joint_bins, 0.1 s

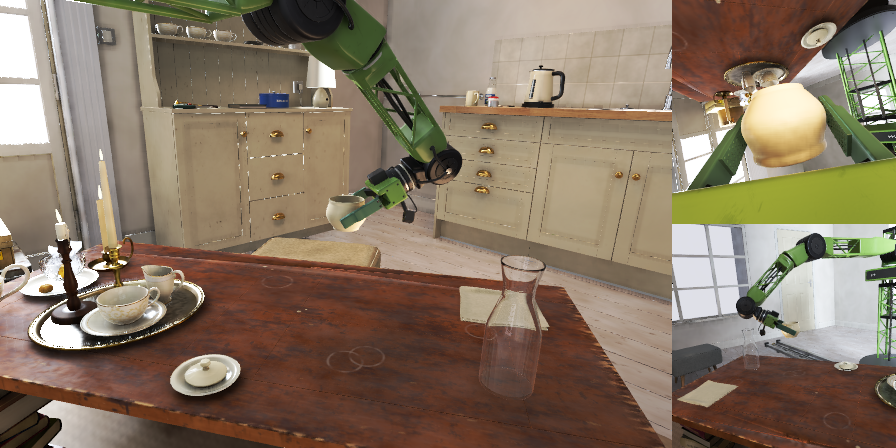R joints 5 86 44 26 104 22, 954 30 698, -71 49 -50, -56 -83 0, 88. Torso joints 707. Base. Camera 298 -600 944, 68 67 -28, 70 -71 2

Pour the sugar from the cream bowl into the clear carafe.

128 129 121 115 136 121 192 128 128 128 128
